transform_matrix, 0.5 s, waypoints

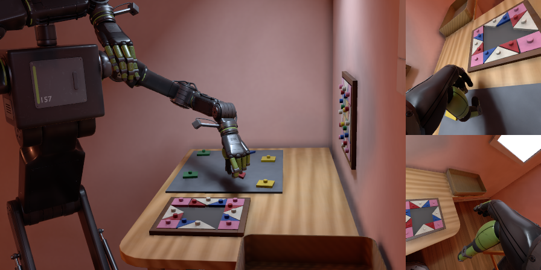R 420 76 1197, 0 0 -100, 100 0 0, 96, tips 15 -12 123, 21 106 124, 4 106 125, -13 107 122, -28 104 102. L 395 431 829, 0 0 -100, -95 32 0, 14, tips 17 -26 106, 17 -68 108, 6 -43 74, -10 -40 66, -21 -39 60. Base. Camera 1556 -438 1311, -81 54 -23, 56 83 -6
right matrix: -0.001 1.000 -0.002 0.420 1.000 0.001 -0.002 0.076 -0.002 -0.002 -1.000 1.197; gripper: 0.096; thumb: 0.015 -0.012 0.123; index: 0.021 0.106 0.124; middle: 0.004 0.106 0.125; ring: -0.013 0.107 0.122; little: -0.028 0.104 0.102
left matrix: -0.316 -0.949 0.000 0.395 -0.949 0.316 0.001 0.431 -0.001 0.001 -1.000 0.829; gripper: 0.014; thumb: 0.017 -0.026 0.106; index: 0.017 -0.068 0.108; middle: 0.006 -0.043 0.074; ring: -0.010 -0.040 0.066; little: -0.021 -0.039 0.060
base: 0.000 0.000 0.000

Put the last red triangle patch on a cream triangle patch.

right matrix: 0.000 1.000 -0.001 0.420 1.000 0.000 -0.001 0.076 -0.001 -0.001 -1.000 1.197
left matrix: -0.143 -0.990 -0.007 0.327 -0.990 0.143 0.007 0.515 -0.006 0.008 -1.000 0.823; thumb: 0.017 -0.026 0.107; index: 0.017 -0.068 0.107; ring: -0.010 -0.041 0.065; little: -0.022 -0.039 0.059
